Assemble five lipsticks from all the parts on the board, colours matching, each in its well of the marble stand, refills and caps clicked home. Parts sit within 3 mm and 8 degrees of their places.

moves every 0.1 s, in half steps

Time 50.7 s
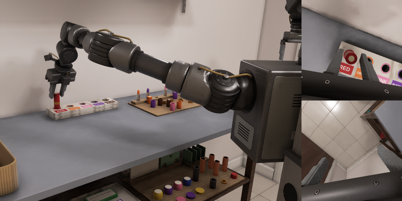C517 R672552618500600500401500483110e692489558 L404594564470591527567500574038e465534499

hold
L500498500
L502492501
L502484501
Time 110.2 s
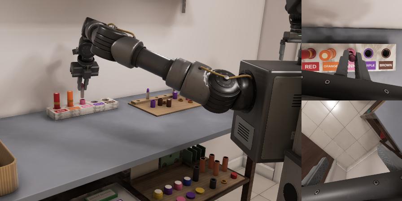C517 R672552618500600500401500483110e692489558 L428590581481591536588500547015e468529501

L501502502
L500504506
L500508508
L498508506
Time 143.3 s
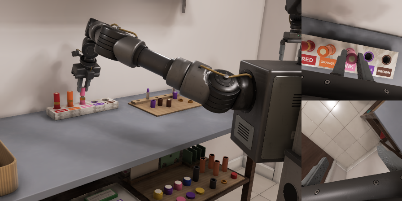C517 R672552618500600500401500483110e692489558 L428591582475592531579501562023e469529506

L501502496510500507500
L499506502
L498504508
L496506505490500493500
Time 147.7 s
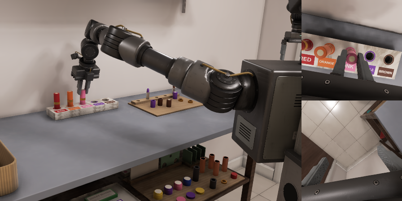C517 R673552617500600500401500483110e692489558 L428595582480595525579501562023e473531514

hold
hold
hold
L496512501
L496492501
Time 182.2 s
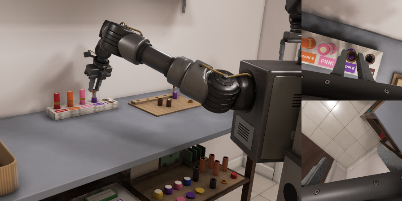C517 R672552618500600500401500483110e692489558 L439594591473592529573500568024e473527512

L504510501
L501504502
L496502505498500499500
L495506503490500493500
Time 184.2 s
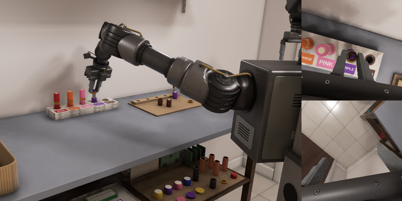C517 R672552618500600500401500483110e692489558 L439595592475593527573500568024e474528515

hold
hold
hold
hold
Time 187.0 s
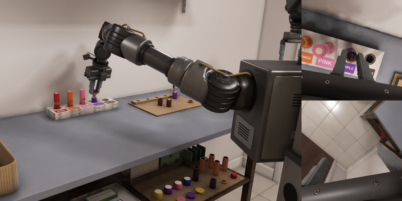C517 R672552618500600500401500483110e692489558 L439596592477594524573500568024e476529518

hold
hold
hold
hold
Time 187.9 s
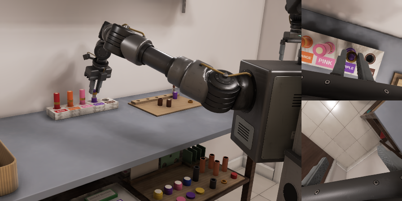C517 R672552618500600500401500483110e692489558 L439596592477594524573500568024e476529518

L500516500495500494500
L500522500495500494500
L500520500497500497515
hold
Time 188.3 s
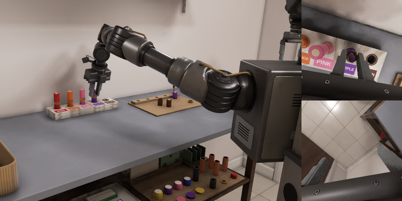C517 R672552618500600500401500483110e692489558 L439600592480596521573500568025e477530521

L501504498
hold
L500500500
hold
hold
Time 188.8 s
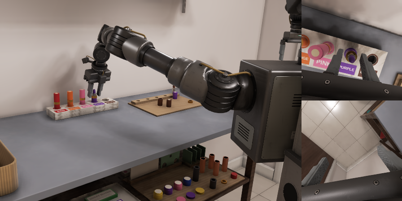C517 R672552618500600500401500483110e692489558 L439600592480596521573500568039e477531521

hold
L500484500
L502466501
L510434503500502500500
L520412508499504502500
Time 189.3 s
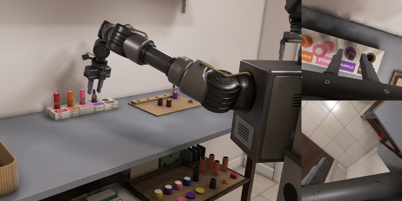C517 R672552618500600500401500483110e692489558 L439596592481596521573500568039e479528522

L544412520499506502500e537446516
L567428533500508500500e540452521
L589462544500508500500e533468521
L598494549500508500500
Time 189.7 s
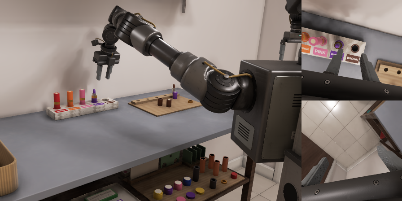C517 R672552618500600500401500483110e692489558 L451580598481596523576500564039e485519525

L601516552500510500500
L601520552500510500500
L604522551500510500500
L606520551500510500500
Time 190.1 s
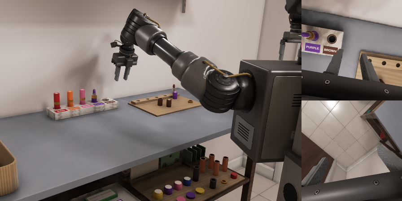C517 R672552618500600500401500483110e692489558 L468583607482595523580500560039e491519531

L604522551501510498500
L603520552501510498500
L602522550500510500500
L602520550500510500500
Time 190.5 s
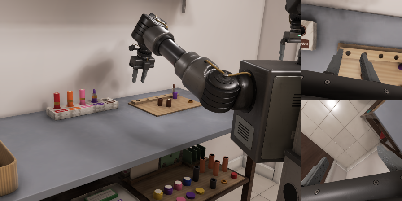C517 R672552618500600500401500483110e692489558 L491588618484596525584500554039e500521540

L604522551500510500500
L603520552500510500500
L603522552500510500500
L602520550501508498500
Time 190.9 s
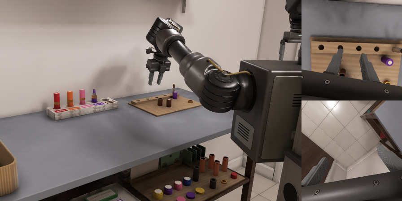C517 R672552618500600500401500483110e692489558 L508591627485596525587501549039e514524550

L604520551501508498500
L602520550500508500500
L590520546502508501500
L576522538
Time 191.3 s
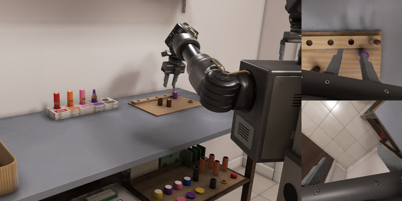C517 R672552618500600500401500483110e692489558 L528595637487596526590500544039e533529559

L549522523
L524524511500502500500
L505516504
hold
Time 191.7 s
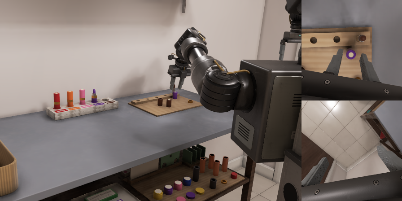C517 R672552618500600500401500483110e692489558 L537600641488596527591500542039e541533561

hold
L500498500
hold
hold
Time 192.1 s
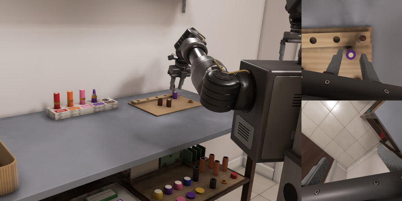C517 R672552618500600500401500483110e692489558 L537600641488596527591500542039e541533561

L500510500
L499520502
L499530502
L499532502
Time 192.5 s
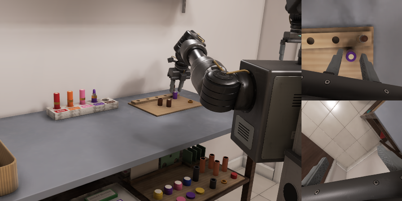C517 R672552618500600500401500483110e692489558 L537604641488596527591500542039e540535562

L500530500
L500522500
hold
hold
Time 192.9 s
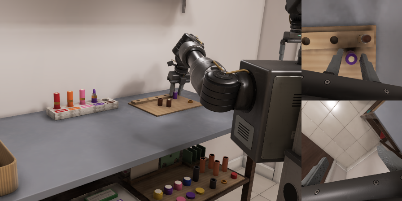C517 R672552618500600500401500483110e692489558 L537608641488596527591500542039e539538562

L501500498
L501500498500500500462
L498500499
hold
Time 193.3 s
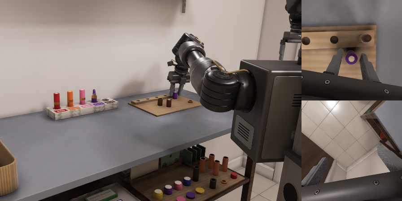C517 R672552618500600500401500483110e692489558 L537608641488596527591500542032e539537562

hold
hold
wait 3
L500484500
L495466496
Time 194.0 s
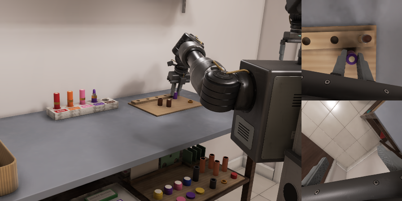C517 R672552618500600500401500483110e692489558 L537607641488596527591500542023e539537562

L471448485500498500500
L444442470500496500500
L417450458500492500500e411448464
L403468449500490500500e400456457
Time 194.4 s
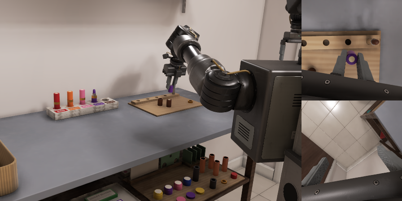C517 R672552618500600500401500483110e692489558 L528597637487595527590500544023e529529558

L396480445498490499500
L396482445498490499500
L395482447500490500500
L396482445500490500500
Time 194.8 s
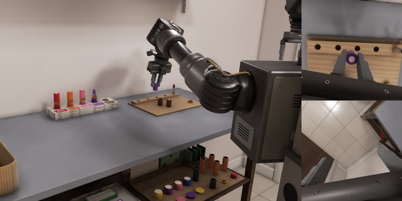C517 R672552618500600500401500483110e691489558 L507594626485596525586500550023e510524548

L394482444500490500500
L394482444500488500500
L395482447500488500500
L395482447500490500500
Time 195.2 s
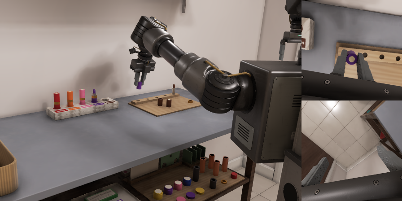C517 R672552618500600500401500483110e691489558 L487590616483596525582500557023e496522538

L395482447500490500500
L396482445499490502500
L396480445499490502500
L395480447500490500500
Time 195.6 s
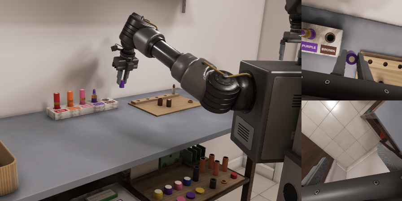C517 R672552618500600500401500483110e692489558 L467587605482595523579500562023e487522529

L395482447498488499500
L397482448500488500500
L408486453499492502500
L422492460
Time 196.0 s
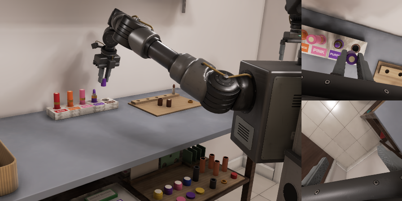C517 R672552618500600500401500483110e692489558 L447583595481596522574500567023e483522524

L447502473499498502500
L473514485500498500500
L491514495
hold
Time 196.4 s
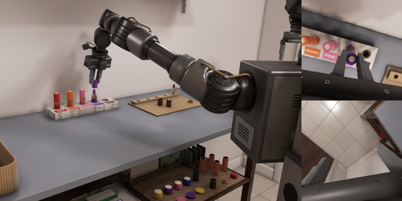C517 R672552618500600500401500483110e692489558 L440585591480596521573500568023e481523522

hold
hold
L499502504
L496508507501500502500
L498518506506500506500e478504475
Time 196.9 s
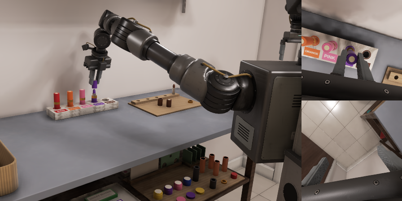C517 R672552618500600500401500483110e692489558 L439586592480595522573500568023e481524523

L500524500512500510500e460506446
L502526494515500513500
L504522495515500513500
L504516499512500510500
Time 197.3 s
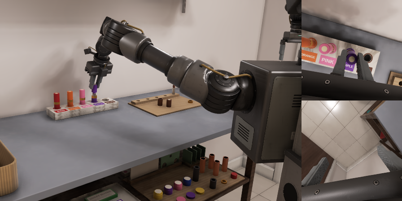C517 R672552618500600500401500483110e692489558 L439590591472592529573501568023e474526513

L504510501
hold
hold
hold
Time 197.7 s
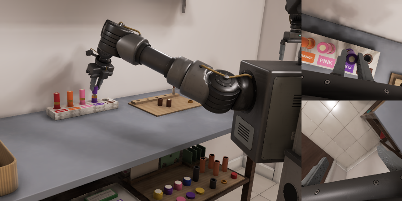C517 R672552618500600500401500483110e692489558 L440592591470590532573500568023e472527510

hold
hold
L500500500
L498498499
hold
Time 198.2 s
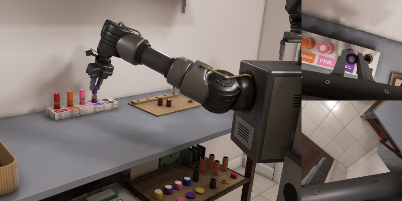C517 R672552618500600500401500483110e692489558 L440592591470590531573500568023e472527510

hold
hold
L502500501
L502502501
hold
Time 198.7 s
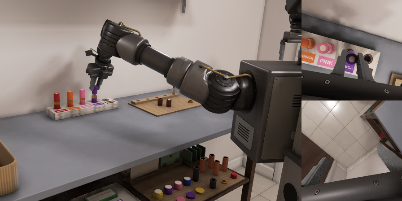C517 R672552618500600500401500483110e692489558 L440592591470590531573500568023e472527510

L501502498
hold
hold
hold
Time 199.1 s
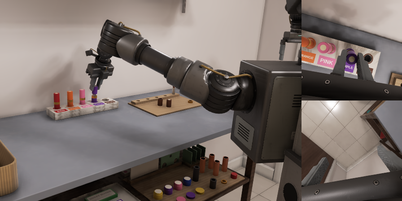C517 R672552618500600500401500483110e692489558 L440592591470590532573500568023e472527510

L498500501
L498498501
L497498503
L499500502497500497500
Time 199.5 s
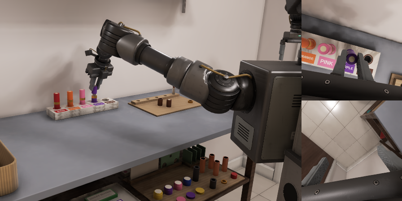C517 R672552618500600500401500483110e692489558 L439591592470590531573500568023e472527510

L498504501490500491500
L498508501484500485500
L499506504
hold
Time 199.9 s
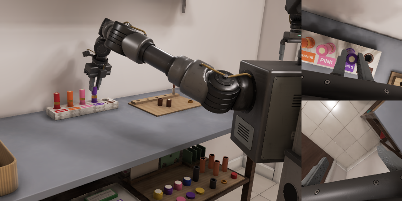C517 R672552618500600500401500483110e692489558 L439593592478594524573500568023e477527518

L500498500498500499500
L501498498
hold
hold
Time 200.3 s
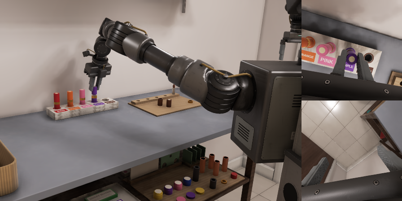C517 R672552618500600500401500483110e692489558 L439593592478595524573500568023e477527519

L500508500499500498500
L500516500495500494500
L500524500
L499528502
